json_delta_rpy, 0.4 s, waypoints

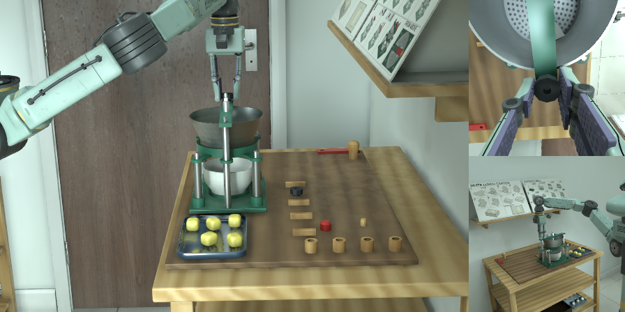R 691 251 234, 0 -1 -100, -100 9 0, 27. Base. Camera 741 -1438 589, -2 96 -29, 100 1 -3

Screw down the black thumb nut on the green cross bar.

{"arm": {"position": {"x": -0.9, "y": 0.1, "z": 0.1}, "rotation": {"roll": 0.0, "pitch": 0.0, "yaw": 1.0}, "grip": 0.31}}
